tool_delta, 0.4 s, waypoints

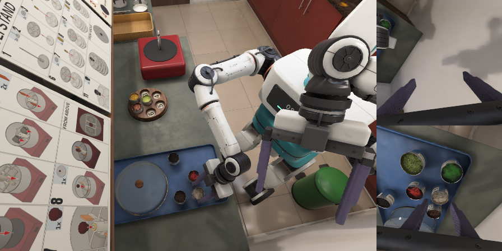R 56 803 161, -40 90 -13, 31 0 -95, 60. L 219 397 67, -3 76 -65, 82 -35 -45, 128. Base. Camera 884, 2 86 50, 100 -2 0

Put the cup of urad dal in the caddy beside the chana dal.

R515500533 B500500500
